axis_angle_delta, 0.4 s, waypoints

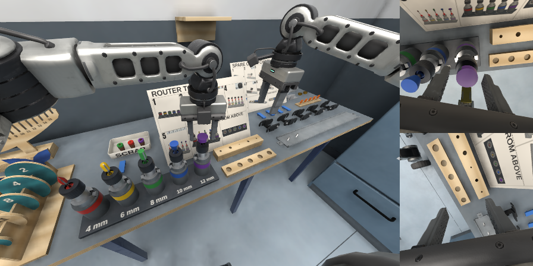R 460 -318 244, 0 0 -100, 100 -1 0, 62. L 413 -87 191, 0 0 -100, -14 -99 0, 54. Base. Camera 122 -18 464, 73 -16 -66, -21 -98 0

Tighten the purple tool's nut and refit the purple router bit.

right position: 0.0 0.0 0.0; rotation: 0.11 -0.25 0.96 0.1
left position: -3.0 -0.6 7.4
base: 0.0 0.0 0.0
